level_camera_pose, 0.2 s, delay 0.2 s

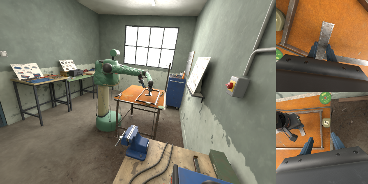R 131 466 1677, 42 91 -4, -11 0 -99, 60. L 249 641 1822, 0 100 1, -5 -1 100, 29. Base. Camera 736, 3 32 95, 100 -9 0
R533616669542591496489500401060 L562660705500600501495499600029 B500500500

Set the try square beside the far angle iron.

R533617669 L568660688500600500522500598000
